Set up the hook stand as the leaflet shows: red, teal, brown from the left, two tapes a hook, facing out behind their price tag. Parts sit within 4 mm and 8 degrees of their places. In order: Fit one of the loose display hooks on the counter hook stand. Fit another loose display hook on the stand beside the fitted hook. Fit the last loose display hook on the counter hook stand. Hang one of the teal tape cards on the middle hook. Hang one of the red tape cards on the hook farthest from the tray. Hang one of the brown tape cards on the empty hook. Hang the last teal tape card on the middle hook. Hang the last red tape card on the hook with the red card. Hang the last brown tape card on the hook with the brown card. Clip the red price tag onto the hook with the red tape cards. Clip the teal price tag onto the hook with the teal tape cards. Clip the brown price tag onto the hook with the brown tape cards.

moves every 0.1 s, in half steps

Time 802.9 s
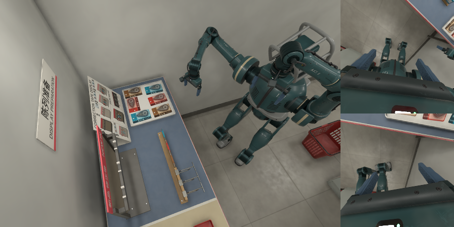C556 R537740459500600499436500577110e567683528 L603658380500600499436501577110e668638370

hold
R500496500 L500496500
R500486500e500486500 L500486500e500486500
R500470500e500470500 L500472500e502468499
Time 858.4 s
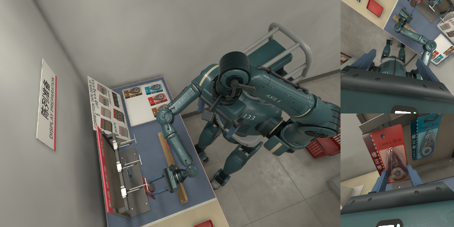C556 R474738300407522469471511595052e494707383 L535626327500600499436501577110e601607318

R487508496
R487510496
R487510496
R487508496
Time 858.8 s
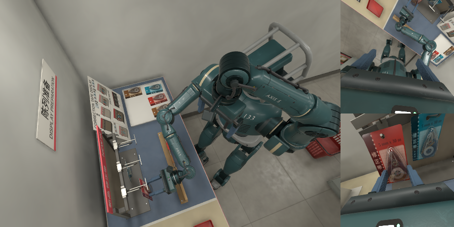C556 R471740299407522469471511595052e494708383 L535626327500600499436501577110e601607318

R486508494
R483506493
R475504490497500508500e504496494
R462502488494500519500e508500489
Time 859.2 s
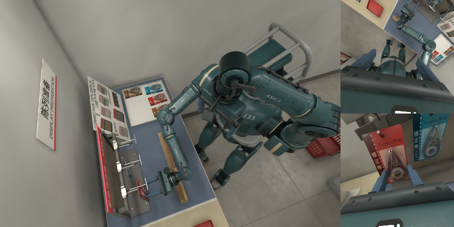C556 R467741298407520469471511595052e494708382 L535626327500600499436501577110e601607318

R453502484490500525500e513504486
R452504484490500525500
R461500486494500519500
R473500491497500511500
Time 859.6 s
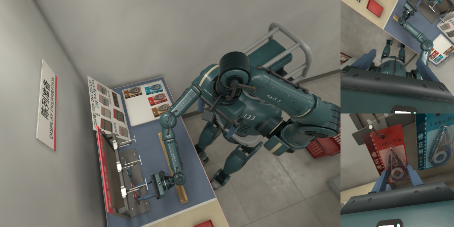C556 R457741295405501469470511595052e498710379 L535626327500600499436501577110e601607318

R487500496
hold
hold
R500500500500500500520
hold
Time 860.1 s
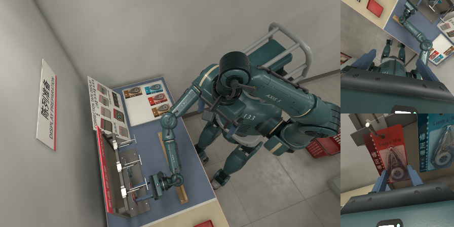C556 R455741294405499469469511594052e498710378 L535626327500600499436501577110e601607318

hold
hold
hold
hold
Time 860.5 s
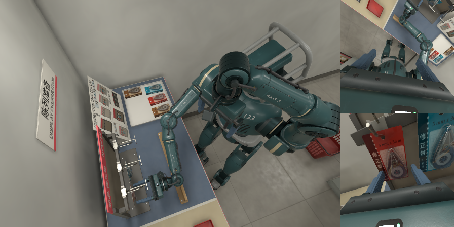C556 R455741294405499469469511594072e498710378 L535626327500600499436501577110e601607318

R503500501
R520496508
R538492517502500499500
R544490529504500491500
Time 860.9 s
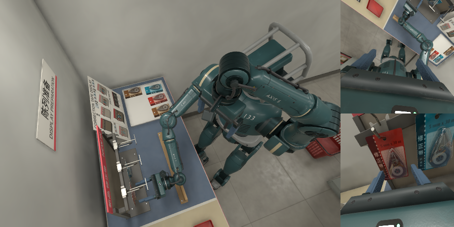C556 R458741295405499469469511594072e497710380 L535626327500600499436501577110e601607318

R541492544508498480500e463484537
R529496570509496473500e447480563
R521502593511496469500e444484583
R512510606512498471500e449486594
